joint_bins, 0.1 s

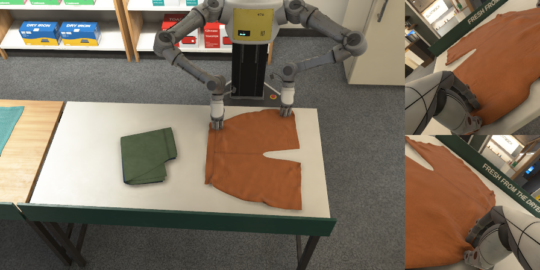R joints 83 56 -89 100 -125 59 -103, 652 -157 17, 0 0 -100, 100 0 0, 15, tips 16 35 134, 25 66 136, 6 66 135, -11 66 131. L joints 79 64 -104 136 27 -70 108, 550 174 17, 1 0 -100, -100 0 -1, 14, tips 16 -34 134, 25 -64 135, 6 -65 135, -11 -65 131. Torso joints 623. Base. Camera 1999 -71 1693, -60 -8 -79, -8 100 -4

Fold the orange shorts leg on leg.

128 128 128 128 128 128 128 17 128 129 128 128 127 128 128 127 129 128 127 128 128 128 128 128 128 128 128 12 128 128 128 128 128 128 128 129 128 128 129 128 128 128 128 128
